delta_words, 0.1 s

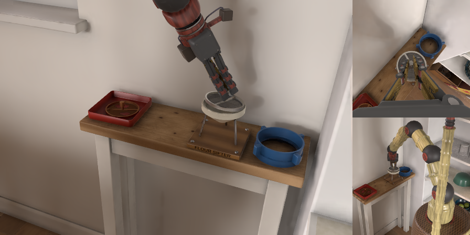R 130 385 807, 49 85 19, 35 0 -94, 13. Camera 538, 1 50 86, 100 -3 0

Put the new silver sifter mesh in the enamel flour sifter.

R left 2 down 4 near 1 tipaway 1 tipright 3 close 13
